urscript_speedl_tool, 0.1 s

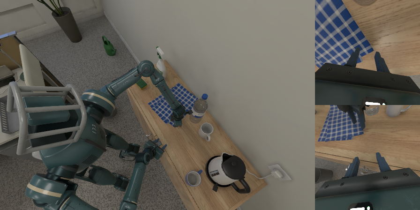R -7 960 253, 46 70 56, 78 0 -63, 50. L 98 1001 411, 0 100 8, 4 8 -100, 45. Camera 1855, -3 88 48, 100 3 0

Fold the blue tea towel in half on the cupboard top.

speedl(in_tool([0.001, -0.001, 0.001, 0.00, 0.00, 0.00]), a=5) # right
rq_move(140) # right
speedl(in_tool([0.007, 0.018, 0.006, 0.00, 0.00, 0.00]), a=5) # left
rq_move(152) # left
